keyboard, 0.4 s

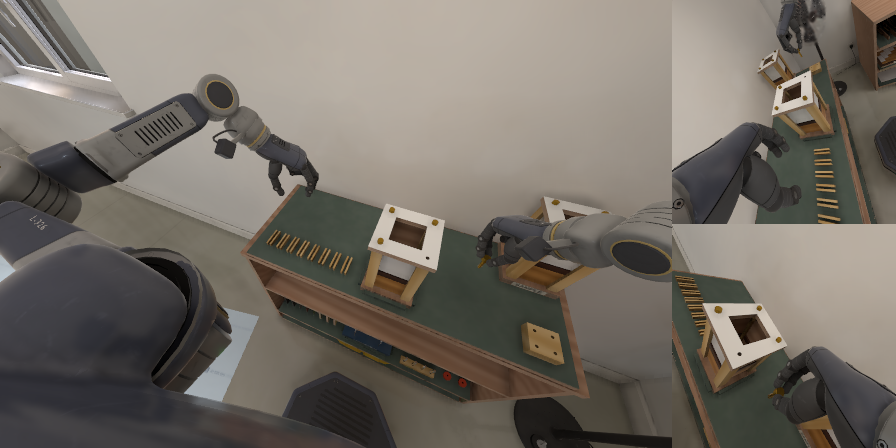R 319 401 251, 0 100 0, -12 1 99, 7, tips 16 35 124, 24 56 125, 6 57 126, -10 43 56, -22 42 51. L -102 369 422, -1 100 0, -100 0 -7, 50, tips 15 -14 125, 24 -79 126, 6 -79 125, -10 -40 66, -21 -39 59. Base. Camera 751, 0 76 65, 100 0 0

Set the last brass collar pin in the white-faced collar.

R> a78 f5 w34 x7
